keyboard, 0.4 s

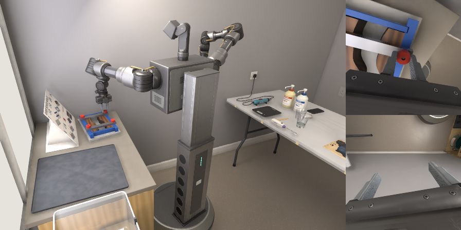R 269 533 1877, 0 100 0, -78 0 -62, 110. L -499 784 1591, 0 100 0, 81 0 59, 29. Base. Camera 869, 2 45 89, 100 -4 0

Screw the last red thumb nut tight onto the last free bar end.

L> e47 x6
